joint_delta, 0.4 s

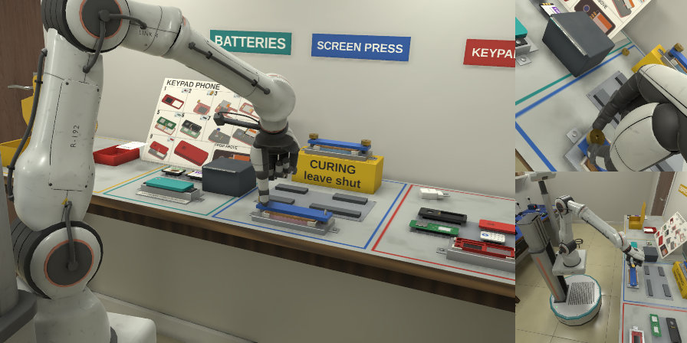R joints 33 6 110 25 47 -77, 576 -213 59, 0 1 -100, 99 13 0, 7, tips 18 47 176, 25 88 178, 9 62 97, -14 57 86, -29 57 78. Torso joints 382. Base. Camera -551 -468 463, 93 22 -29, 24 -97 2

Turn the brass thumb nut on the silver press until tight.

R456453554390362841493t509529491i502470488m500500493r499502494l499502495 B500500500
